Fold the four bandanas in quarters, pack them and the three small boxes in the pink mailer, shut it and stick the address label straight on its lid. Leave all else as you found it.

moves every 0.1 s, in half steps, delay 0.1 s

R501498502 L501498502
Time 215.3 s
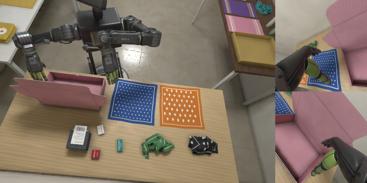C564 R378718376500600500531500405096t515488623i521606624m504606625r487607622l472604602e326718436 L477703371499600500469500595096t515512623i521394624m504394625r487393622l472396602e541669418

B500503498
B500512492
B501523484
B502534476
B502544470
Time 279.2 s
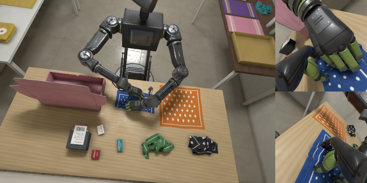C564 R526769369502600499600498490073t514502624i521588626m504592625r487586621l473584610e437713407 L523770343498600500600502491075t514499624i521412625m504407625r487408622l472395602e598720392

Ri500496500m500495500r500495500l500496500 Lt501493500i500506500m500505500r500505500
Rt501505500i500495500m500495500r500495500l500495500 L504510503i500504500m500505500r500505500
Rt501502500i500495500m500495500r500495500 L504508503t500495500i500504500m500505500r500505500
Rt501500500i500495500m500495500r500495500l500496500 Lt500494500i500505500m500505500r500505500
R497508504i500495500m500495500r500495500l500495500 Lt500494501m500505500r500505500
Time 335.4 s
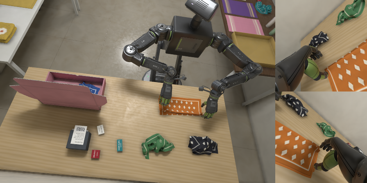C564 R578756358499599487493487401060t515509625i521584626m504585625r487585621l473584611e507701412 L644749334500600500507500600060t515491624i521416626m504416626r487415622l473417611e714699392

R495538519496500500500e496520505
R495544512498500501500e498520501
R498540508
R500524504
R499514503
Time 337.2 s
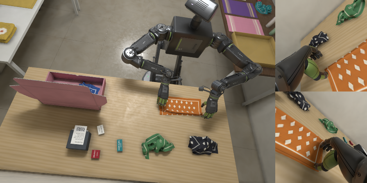C564 R577768361499599485493485401060t515509625i521584626m504585625r487585621l473584611e507707413 L644749334500600500507500600060t515491624i521416626m504416626r487415622l473417611e714699392

hold
R500498500
R498500497
R498500492
R499502489
R499500487
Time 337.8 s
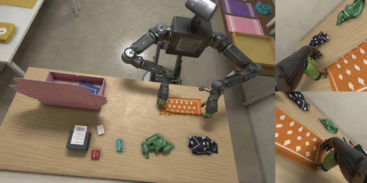C564 R577768359499599485492485401061t514508625i521584626m504585625r487585621l473584611e507707413 L644749334500600500507500600060t515491624i521416626m504416626r487415622l473417611e714699392

R499500487t501501500
R499500489
R499498494t501502500
Rt501502500
Rt501502499
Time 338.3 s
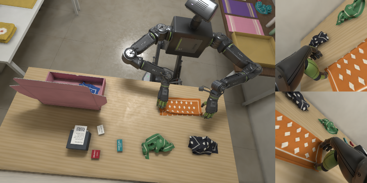C564 R577768356499599485492485401060t515509625i521584626m504585625r487585621l473584611e508707412 L644749334500600500507500600060t515491624i521416626m504416626r487415622l473417611e714699392

R501500502
Rt500499500
hold
R500490500
R501480502
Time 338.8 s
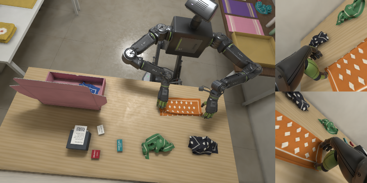C564 R577768356499599485493485401060t515509624i521584626m504585625r487585621l473584611e508707412 L644749334500600500507500600060t515491624i521416626m504416626r487415622l473417611e714699392

R501466502
R501454502e496474500
R501454502e498472501 Le500496500
R501464502e497478502
R499480503
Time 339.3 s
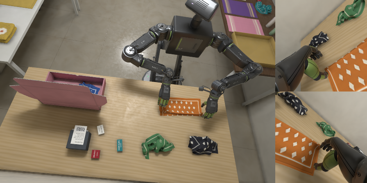C564 R577758356499599484493484401060t515509624i521584626m504585625r487585621l473584611e507701413 L644750334500600500507500600060t515491624i521416626m504416626r487415622l473417611e714698392

R498490501
hold
R501496502
R501496502
hold
